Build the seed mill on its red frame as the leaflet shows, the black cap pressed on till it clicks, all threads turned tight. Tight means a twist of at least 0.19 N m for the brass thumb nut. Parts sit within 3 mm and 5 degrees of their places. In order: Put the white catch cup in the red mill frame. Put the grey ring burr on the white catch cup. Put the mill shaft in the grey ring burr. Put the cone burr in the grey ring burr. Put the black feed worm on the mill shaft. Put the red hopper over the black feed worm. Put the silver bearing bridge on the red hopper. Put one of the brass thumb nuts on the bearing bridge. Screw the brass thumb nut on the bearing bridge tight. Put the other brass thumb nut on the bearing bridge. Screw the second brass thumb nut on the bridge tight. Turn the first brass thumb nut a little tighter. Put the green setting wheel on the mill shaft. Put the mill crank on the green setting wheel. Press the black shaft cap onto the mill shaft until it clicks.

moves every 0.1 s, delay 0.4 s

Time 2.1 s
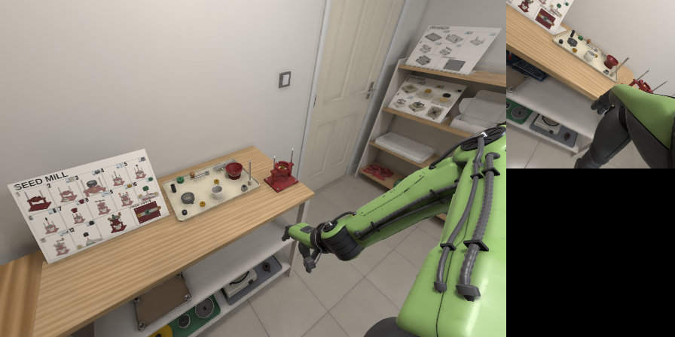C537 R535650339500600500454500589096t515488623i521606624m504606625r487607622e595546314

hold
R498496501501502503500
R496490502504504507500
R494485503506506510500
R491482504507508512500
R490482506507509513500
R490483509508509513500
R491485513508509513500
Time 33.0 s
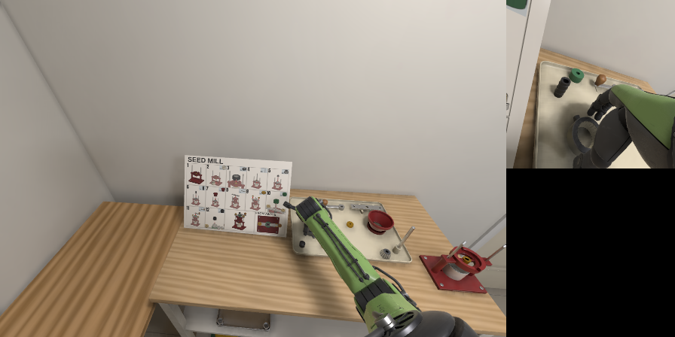C537 R560674382500600500566500575066t515507624i523587626m506587625r490540566e570625293

Rt500499500i500496500m501500500
Ri500496500m500501500
Rt500504500i500499500m500497500
Rt501515498i500494499m500492498r500500498
Rt501525496i499489498m500488497r500500497
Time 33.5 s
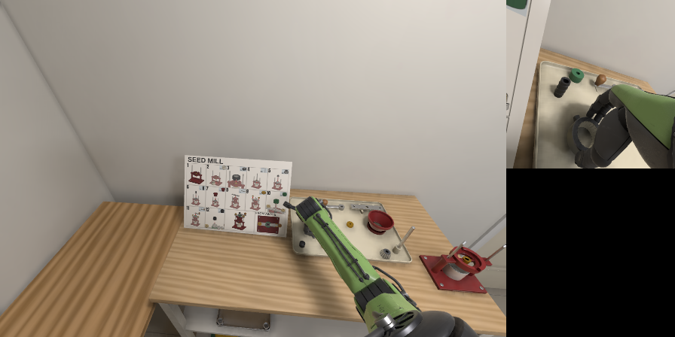C537 R560674382500600500566500575057t515511624i524581626m506582625r490540566e570625293

Rt501527495i499487498m500487497
R499495500501501500500t501527495i499486498m499485497r500500497
R499486500501504500500r500500497
R498477499500506500500
R496470498500507500500t502528495m500486497r500500497
R493467495500506500500
R489466491500504500500r500501497
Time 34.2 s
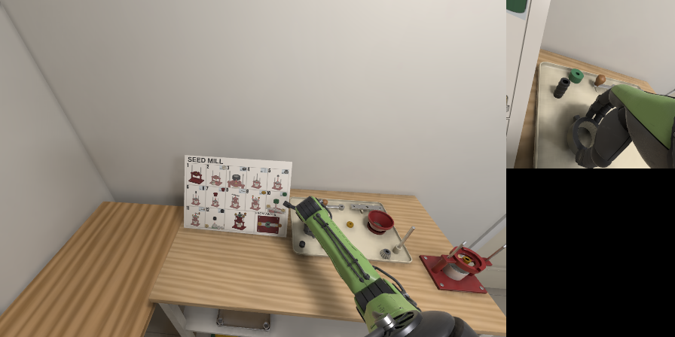C537 R560673382500600500567500574053t515513624i524580625m506581625r490540562e570625293

R487469488
R487473487
R491481490499500500500r500501498
hold
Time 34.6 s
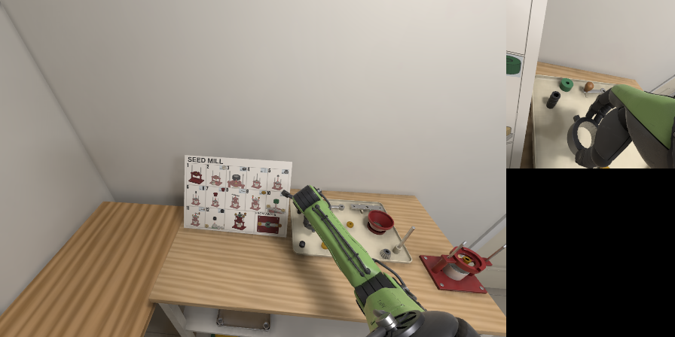C537 R558660380500600501574500567052t515513624i524579625m506580625r490540559e570623295

R499498499
R499500500
hold
hold
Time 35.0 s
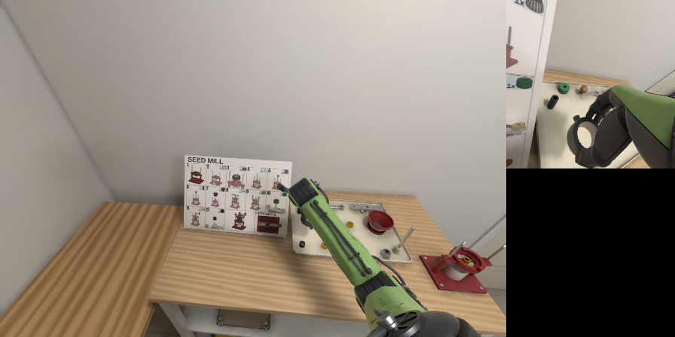C537 R553650376500600500575500567052t515513624i524579625m506580625r490542557e570623296

hold
B500500495
B500500486
B500500474
R501499499 B500500464
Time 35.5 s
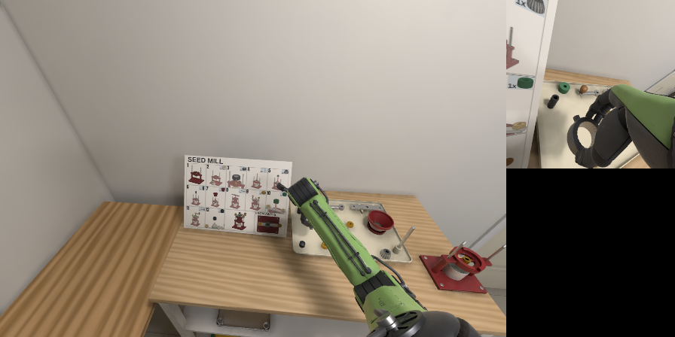C537 R553651376500600500575500567052t515513624i524579625m506580625r490542556e570623296

B500500455
R501499499500501500500 B500500446
B500500439
B500500432
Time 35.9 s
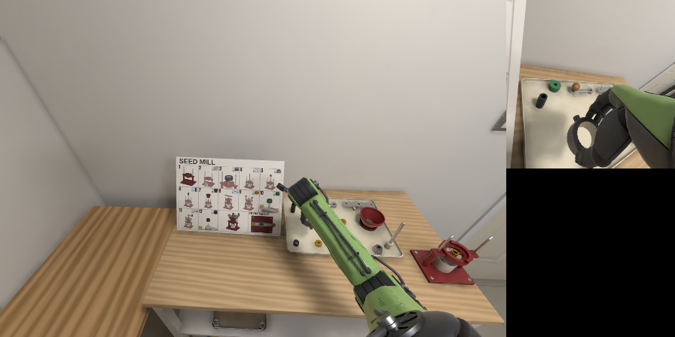C537 R553651375500600500575500567052t515513624i524579625m506580625r490542556e569623297

B500500427
B500500423
B500500420
B500500419
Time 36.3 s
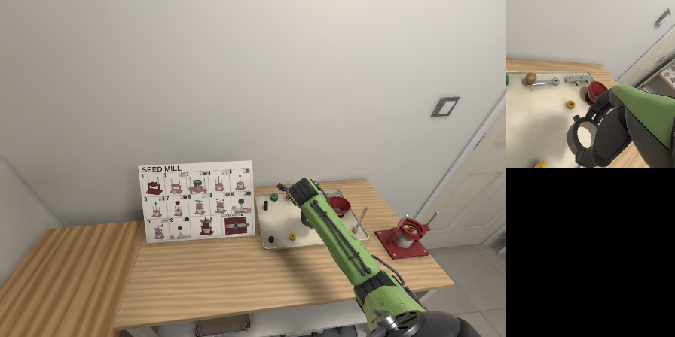C537 R554651375500600500575500566052t515513624i524579625m506580625r490542556e568623298

B500500419
B500500421
B500500424
B500500429
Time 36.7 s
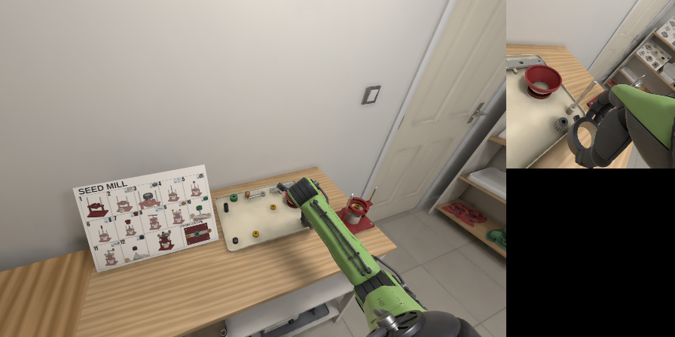C537 R553651375500600500575500566052t515513624i524579625m506580625r490542556e568623298

B500500435
B500500442
B500500450
B500500458
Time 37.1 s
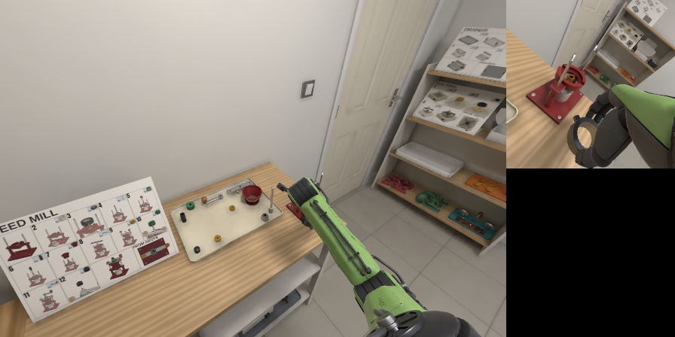C537 R553651375500600500575500566052t515513624i524579625m506580625r490542556e568623298

B500500468
B500500479
R499499500 B500500489
R498499500
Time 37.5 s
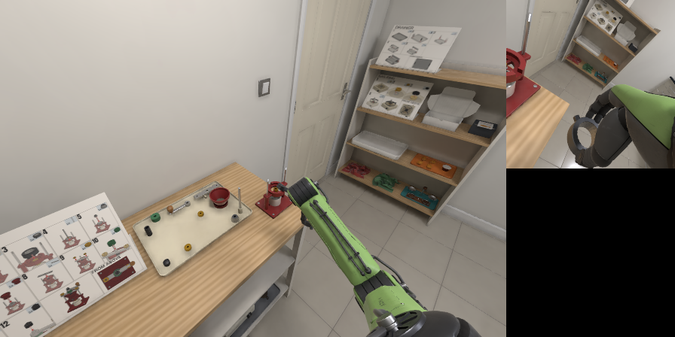C537 R553651375500600500575500566052t515513624i524579625m506580625r490542556e569623297

hold
hold
R500498500
hold
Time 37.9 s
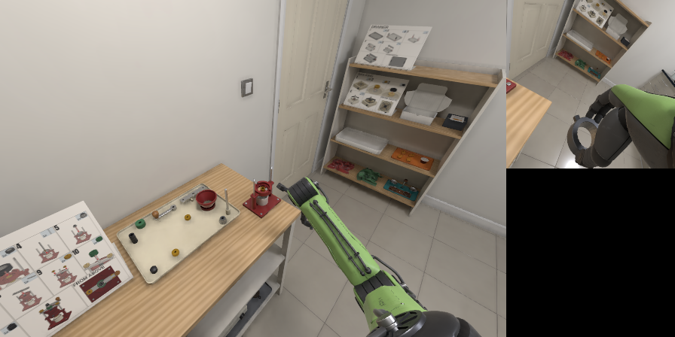C537 R553651375500600500575500566052t515513624i524579625m506580625r490542556e570623296

hold
R499498502500499500500
R495490514500495500500
R490482528500491500500
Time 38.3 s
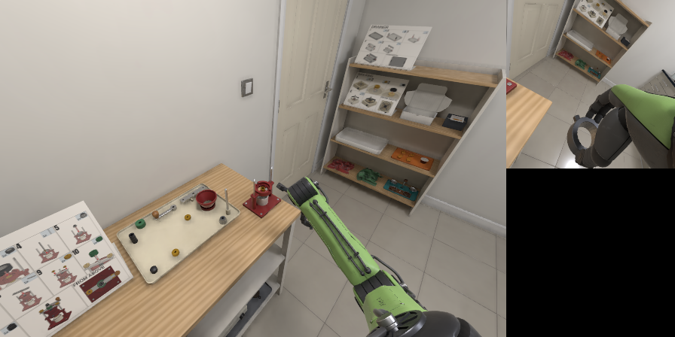C537 R553651376500600500575500566052t515513624i524579625m506580625r490542556e570623296

R486477538499488500500
R483475542499486500500
R481473541500485500500
R479472539500484500500
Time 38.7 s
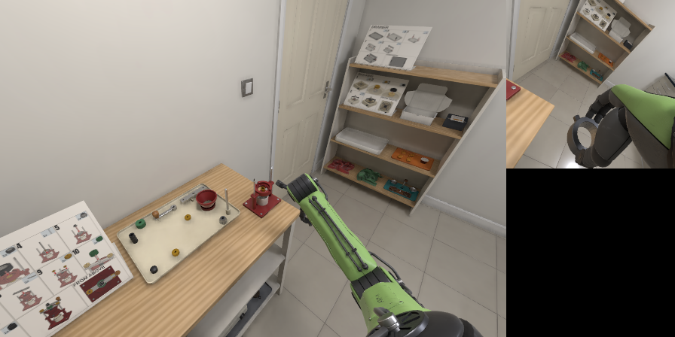C537 R552648380500600500572500570052t515513624i524579625m506580625r490542556e569622298

R475472537500483500500
R471473535500483500500
R468475532501483500500
R464476528501482500500
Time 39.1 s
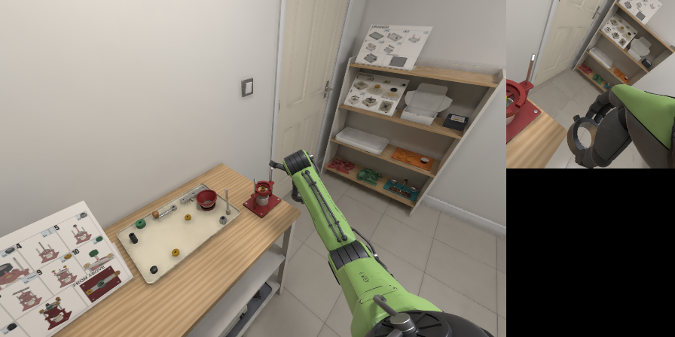C537 R545638397500600498556502583052t515513624i524579625m506580625r490542556e558616311

R459478522500482500500
R456484518500483500500
R459499513500485500500
R467515509501488500500t503528495i498487499r500501500
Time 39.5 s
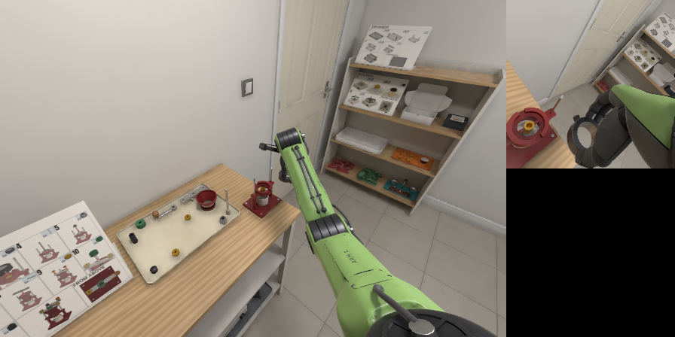C537 R532627412501600498533502594052t515513624i524579625m506580625r490542556e545606322

R481529505501493500500
R494537501
R500537499
R500532499
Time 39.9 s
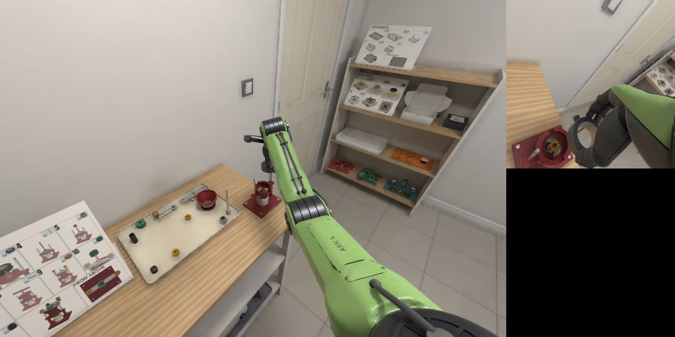C537 R515624419502600497509503600052t515513624i524579625m506580625r490542556e533596328

R499525500
R499520500500499500500
R500511499
hold
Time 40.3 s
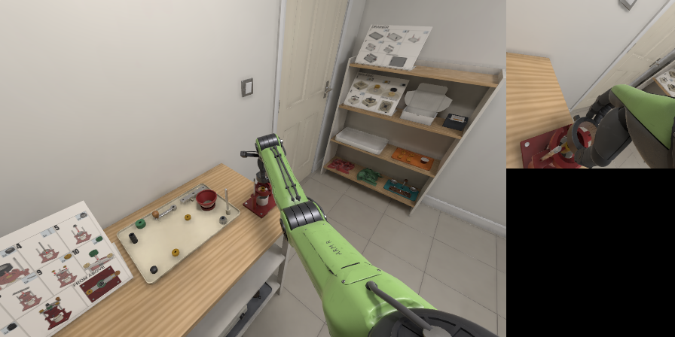C537 R512639420502600498505502600052t516513625i523580626m506580625r490543556e530599326

Rt501527495i498486498
hold
hold
hold
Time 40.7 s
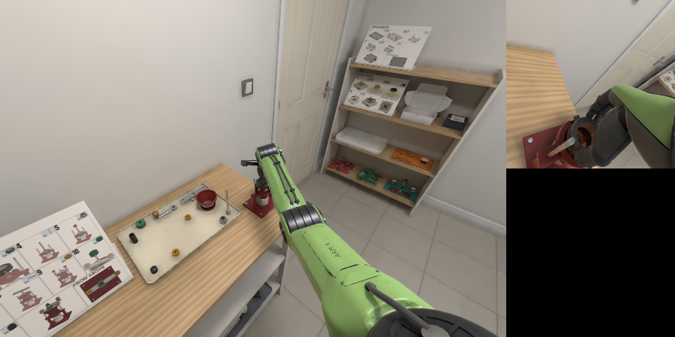C537 R512646420502600497504502600052t516513625i523580626m506580625r490543556e530601325

Rt500527494i499486498m501486497
R501499500
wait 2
R500498499
hold
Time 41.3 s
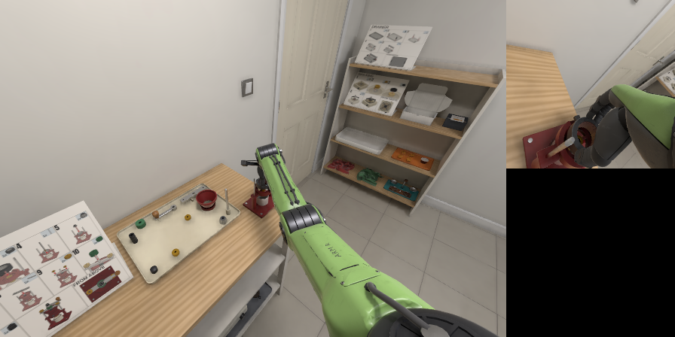C537 R512646420502600498504502600052t516513625i523580626m506580625r490543556e530601325

R500500499
R499502498501499500500
R498504498
R499504499
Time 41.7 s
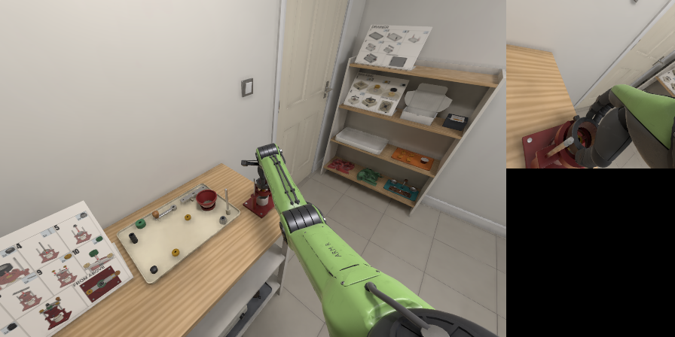C537 R512646420502600498504502600052t515513624i523580626m507581625r490543556e530601325

R499504500
R499504499
R500504499
R500504500
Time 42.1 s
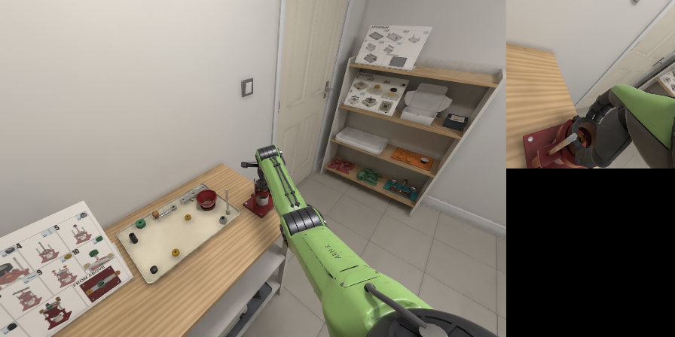C537 R512647420502600498504501600052t515513624i523580626m507581625r490543556e530602325

R500503500
hold
hold
hold
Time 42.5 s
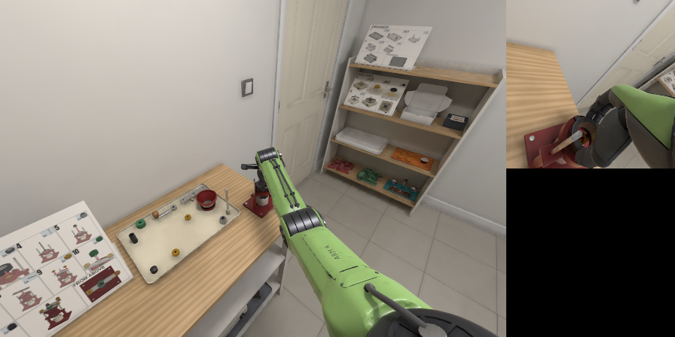C537 R512650420502600498503501600052t515513624i523580626m507581625r490543556e530603324

R500500499t501514498i499493499m500493498
Rt501500500i500499500m500499500
Rt500499500i500502500m500502500
Rt500498500i500503500m500503500
Rt500497500i500504500m500504500
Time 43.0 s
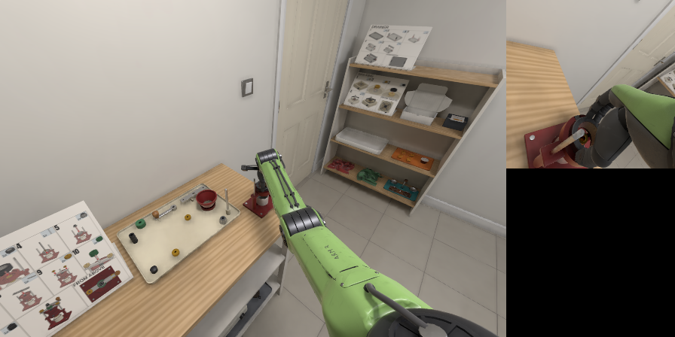C537 R512651420502600499503501600052t515513624i523580626m507581626r490543556e530603325

Rt500493500i500507500m500507500r500499502
Rt500495500i500505500m500504500r500498506
Rr500497507
Rr500498506
Rt500501500r500499504
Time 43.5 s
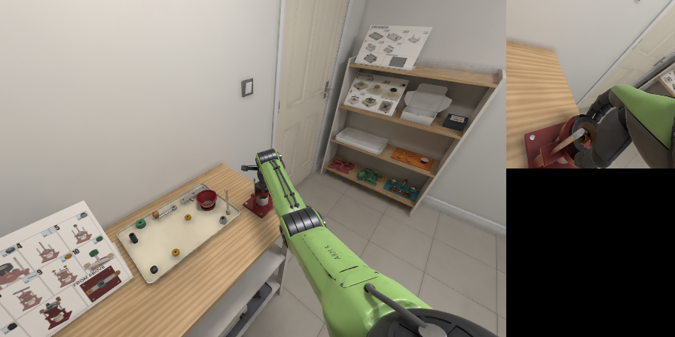C537 R512651420502600499503501600060t515509624i523584626m507585626r490543556e530603325

R500495500r500500503
R500486500
R500477500
R500470500500501500500
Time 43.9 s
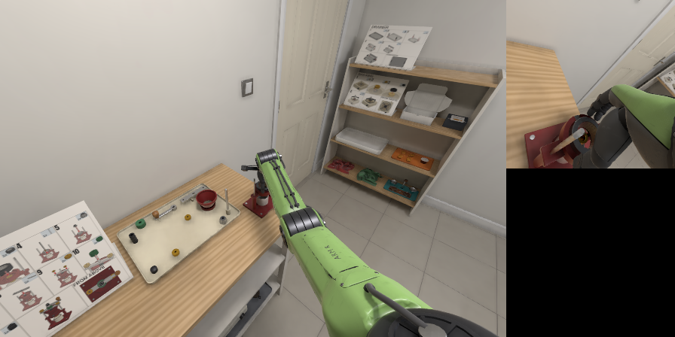C537 R512651420502600499503501600068t515505624i523588626m507588626r490540563e530603325

R500463500
R499456500500501500500
R493457498500499500500
R482465494500495500500
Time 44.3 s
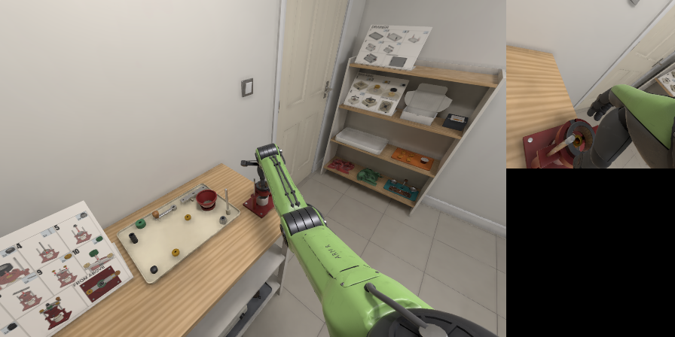C537 R512644420502600499504501600067t515506624i523588626m507588626r490540566e530602325

R469480489500492500500
R460496485500489500500
R455507483499488500500
R455511482499488501500
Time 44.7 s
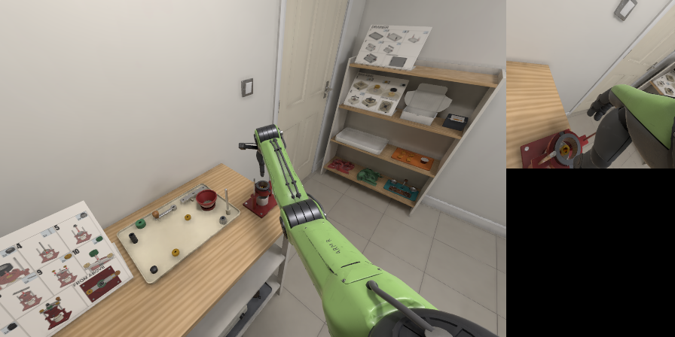C537 R510626419502600499503501600067t515506624i523588626m507588626r490540566e530598327

R459511482500489501500
R463510482501490501500
R468507483500491501500
R472506485500493501500
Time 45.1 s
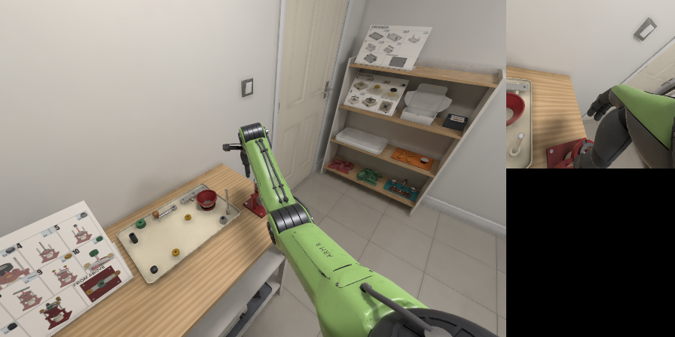C537 R493625413502600499487501599067t515506624i523588626m507588626r490540566e523600325

R479504489500495501500
hold
hold
R500500500
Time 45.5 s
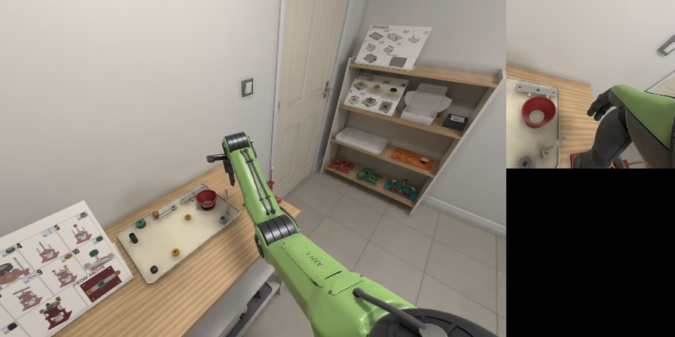C537 R478629405501600500473500596067t515506624i523588626m507588626r490540566e516605321

hold
R499504500t500509500i500493500m499492500
R499511500t500512500i500490500m499488500
R500515500t500512500i500490500m500488500
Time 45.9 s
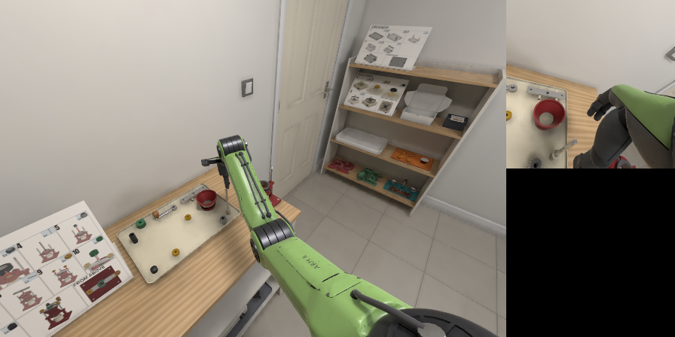C537 R475630403500600500470500595067t515506624i523588626m507588626r490540566e513606319

R500514500t500510500i500489500m500488500
R500509500t500509500i500489500m500494500
R500504499t500502500i500494500m500494500
Rt500503500i500496500
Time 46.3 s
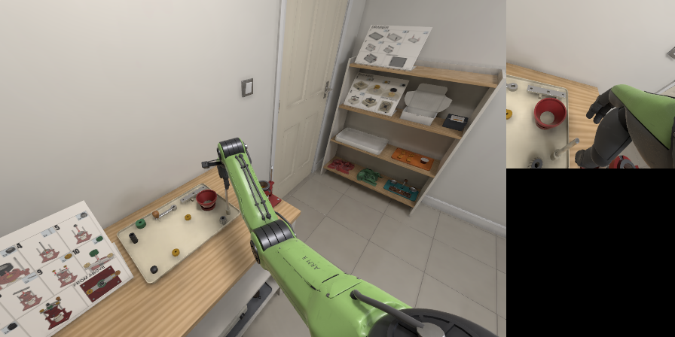C537 R474633403500600500470500595051t515514624i523580626m506579626r490540566e513607318

R500500500i500497499m500498499
Rt500509498i500494498m500496498r500500499
R500505500t500502499i500499499m500499499r500500501
R500514500t499500500i500502500m500500501
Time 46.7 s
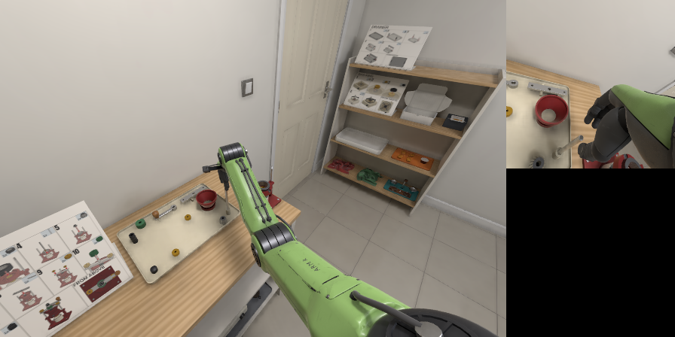C537 R474636403500600500470500595033t515522624i523570626m506570626r490540566e514608317

R500521499t500497501i500503501m500502501r500500501
R499522499501499500500
R499519499
R500515499500500500500
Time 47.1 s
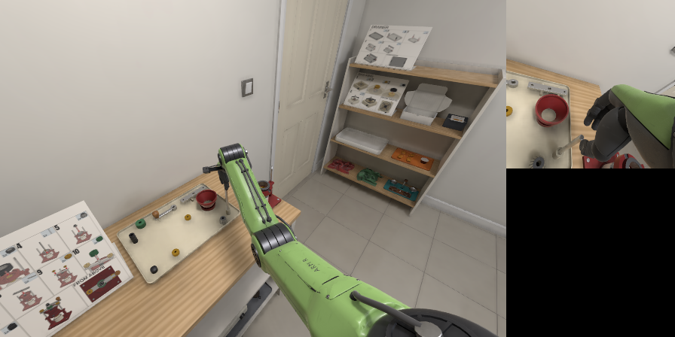C537 R475637403500600500470500595024t515527623i523566624m506567624r490540566e514608317

R500509500
hold
R499501500
hold
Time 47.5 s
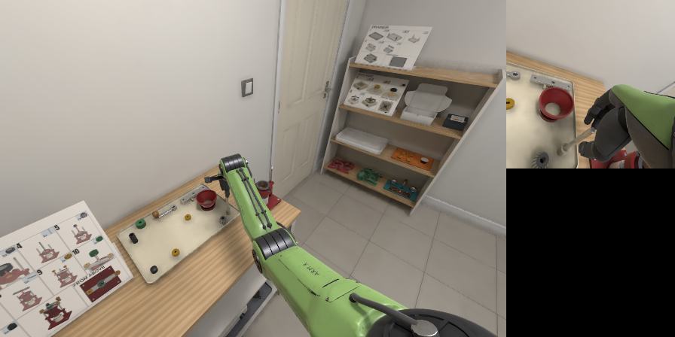C537 R474646403500600500469500595029t515525624i524568625m506569625r490540566e514611315

R500500500
Rt500505500i500495500m500495500
hold
Rt500505500i500495500m500495500
Rt500504500i500495500m500495500
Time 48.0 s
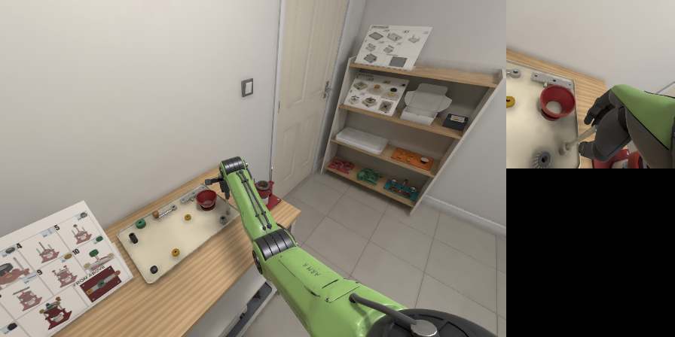C537 R474648403500600500469500595029t515525624i524568625m506569625r490540566e514611315

Rt500504500i500495500m500495500
Rt500504500i500495500m500495500
Rt500504500i500495500m500495500
Rt500504500i500495500m500495500
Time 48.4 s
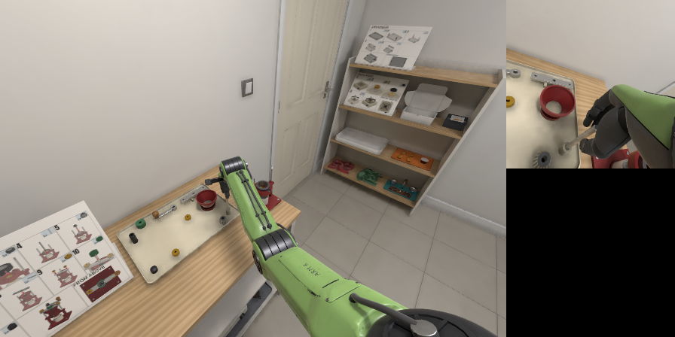C537 R474648403500600500470500595019t515530624i524563625m506563625r490540566e514611315

Rt500504500i500495500m500495500
Rt499504500i500494500m500495500
Rt500501499i500499499m500499499
Rt500506498i499498498m500498498r500500499
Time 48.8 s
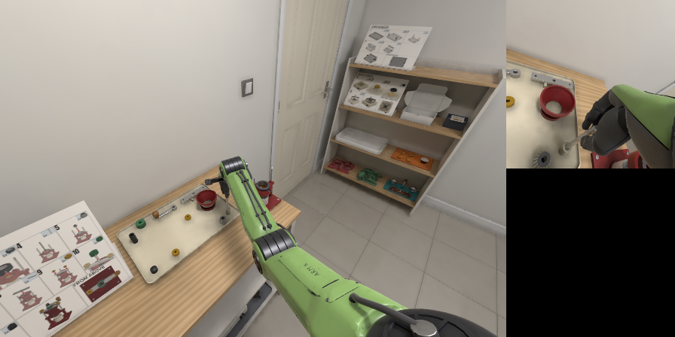C537 R474648403500600500470500595008t515535624i524557626m506557625r490540566e514611315

Rt501511496i499497498m500496497r500500497
Rt501512496
R500494500i499495499m499495498r500500497
R500486500r500500497
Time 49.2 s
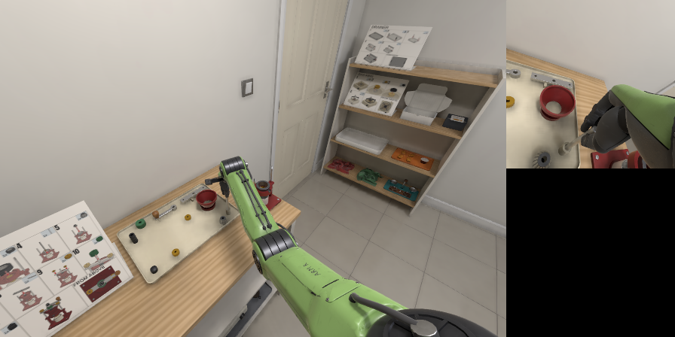C537 R474648403500600500470500595003t515536625i524553626m506554626r490540566e514611315

R500477500t501509497i498495498
R500472499m500494497r500500497
R500469500
R500470500t500509497i499495498m500495498r500501497
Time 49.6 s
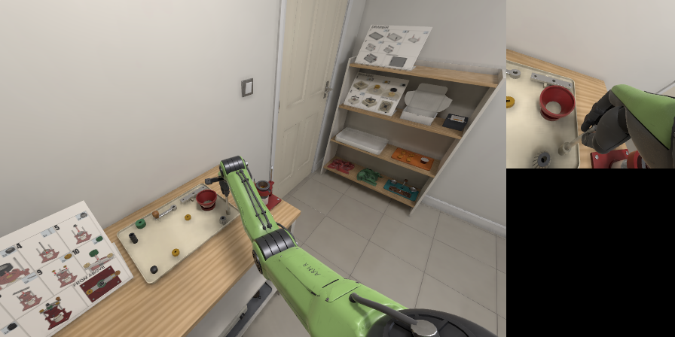C537 R474647403500600500470500595001t516538624i524554625m506554625r490540563e514611315

R499477500
R500489499
Rr500501498
R500500500
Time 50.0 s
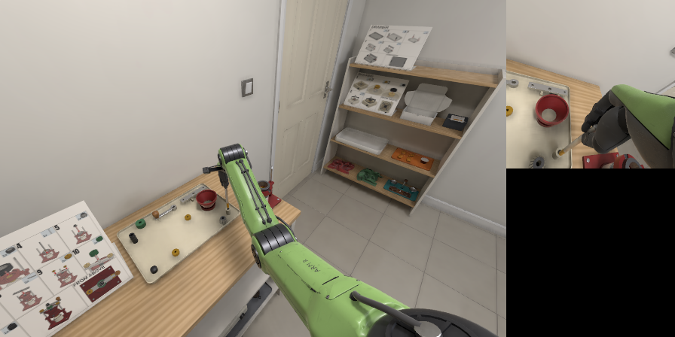C537 R474635403500600500470500595000t516539624i523553625m506554625r490540560e514609317

hold
R507495505500502500500r500501499
R521488512501506500500
R534481518502509499500
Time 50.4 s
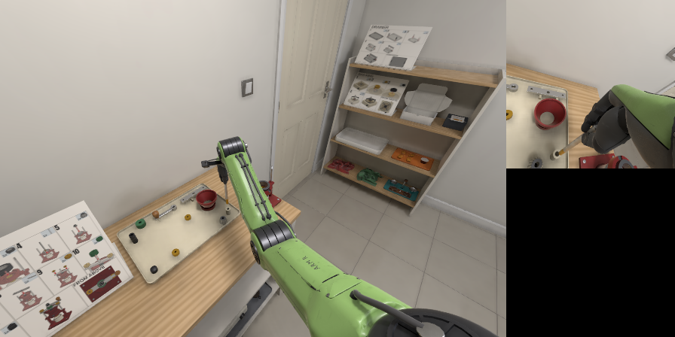C537 R474631403500600500470500595000t516539624i523553625m506554625r490542557e513607318

R542478520502511499500
R544475520501512499500
R545474519502511499500
R544476517502511499500
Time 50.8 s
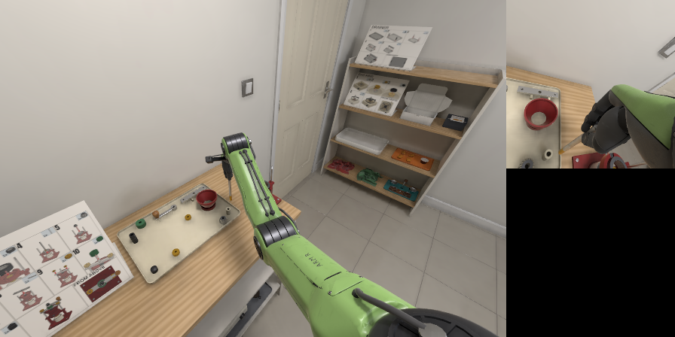C537 R480627407500600501475499597000t516539624i523553625m506554625r490543556e515605320

R542481514502511500500
R536493511502510500500
R524511506501506500500
R512522503501503500500
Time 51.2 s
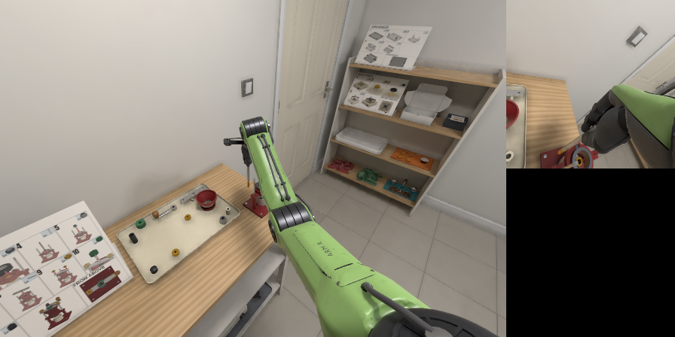C537 R499617415502600503492497600000t516539624i523553625m506554625r490543556e524599326

R504523501
R501516499
R500507499500500500500
hold
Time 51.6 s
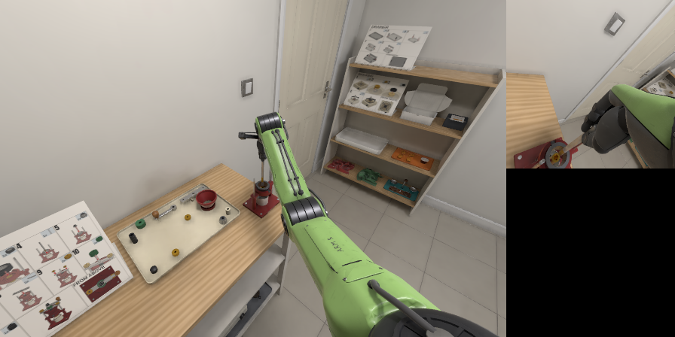C537 R512617419502600505504495600000t516539624i523553625m506554625r490543556e530597328

hold
hold
R500501499
R499503499499499499500
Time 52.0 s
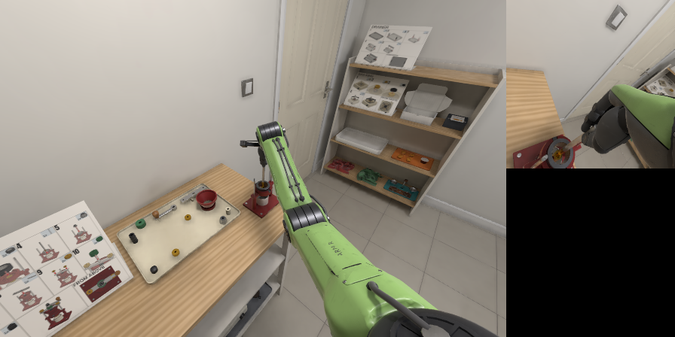C537 R512623420502600505504495600000t516539624i523553625m506554625r490543556e532600326

R499504499
R499504499500499499500
R500505499
R500505500
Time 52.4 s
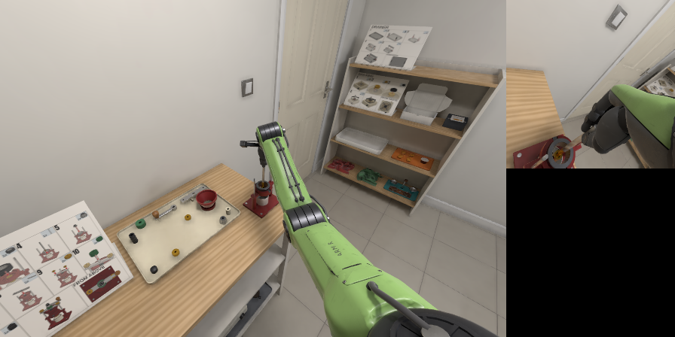C537 R512623419502600505504495600000t516539624i523553625m506554625r490543556e532600326

R500505500
R500506499
hold
R500501501500500500500
